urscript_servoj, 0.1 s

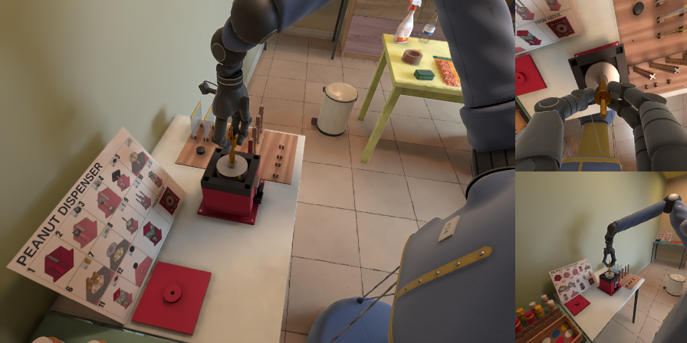R joints 142 17 -130 106 -56 41 -94, 718 -55 256, 0 0 -100, -4 -100 0, 17, tips 0 -20 177, 15 19 178, -15 19 178. Torso joints 497. Base. Camera 402 451 788, 28 -61 -74, -89 -46 5
servoj([2.4697, 0.3048, -2.2728, 1.8511, -0.9814, 0.7103, -1.6436])
rq_move(227)
set_thumb([0.000, -0.020, 0.177])
set_index([0.015, 0.019, 0.178])
set_middle([-0.015, 0.019, 0.178])
set_torso([0.497])
set_base([0.000, 0.000, 0.0000])

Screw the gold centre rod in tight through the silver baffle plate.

servoj([2.4359, 0.3250, -2.2225, 1.8413, -1.0450, 0.6923, -1.2222])
rq_move(252)
set_thumb([0.000, -0.010, 0.173])
set_index([0.015, 0.012, 0.176])
set_middle([-0.015, 0.011, 0.175])
set_base([0.000, 0.000, 0.0002])
